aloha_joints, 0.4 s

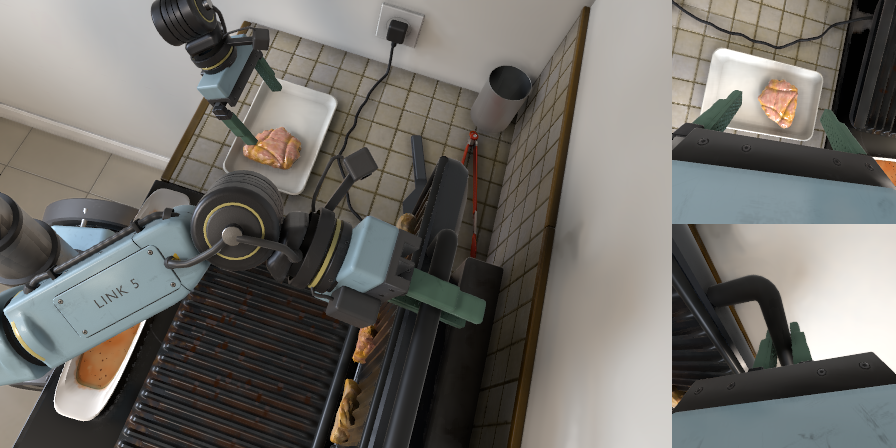R joints 80 19 -53 54 8 -53 -39, 788 -271 442, 94 -25 -23, 22 -7 97, 19. L joints 97 32 -125 96 58 -41 70, 556 147 119, 51 -14 -85, -27 -96 0, 110. Torso joints 451. Camera 646 -389 883, 6 40 -92, 100 4 8
[1.687, 0.553, -2.174, 1.678, 1.004, -0.717, 1.222, 1.00, 1.400, 0.338, -0.925, 0.950, 0.132, -0.933, -0.674, 0.17, 0.451]

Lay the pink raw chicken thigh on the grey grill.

[1.684, 0.547, -2.175, 1.666, 1.015, -0.712, 1.213, 1.00, 1.429, 0.280, -0.931, 0.770, 0.107, -0.803, -0.672, 0.01, 0.451]
